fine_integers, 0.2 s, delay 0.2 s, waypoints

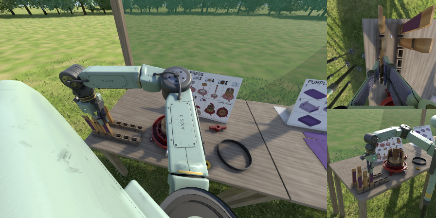R 308 528 915, 0 0 -100, 91 41 0, 7. Base. Camera 220 51 1351, 56 45 -69, 62 -78 0
30763,52802,91478,-17012,-26405,20,698,0,0,0

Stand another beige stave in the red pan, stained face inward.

33416,51081,97478,-15289,-27435,-1,17,6,11,0
